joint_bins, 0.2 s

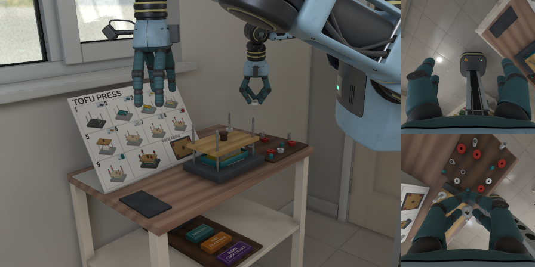R joints 71 115 -69 131 -90 90 21, 286 -470 209, 0 -16 -99, -100 6 -1, 0, tips 19 -6 131, 19 8 131, -19 16 131, -19 -20 131. L joints 119 24 -99 80 -65 97 -34, 495 86 347, 0 0 -100, 0 -100 0, 112, tips 19 66 131, 19 -66 131, -19 -66 131, -19 66 131. Torso joints 689. Base. Camera 335 778 489, 11 -95 -31, -99 -10 -3

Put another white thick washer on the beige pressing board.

123 114 132 138 127 132 170 0 128 128 128 128 128 128 128 128 128 128 128 128 128 128 128 128 128 128 128 255 128 128 128 128 128 128 128 128 128 128 128 128 128 128 128 128
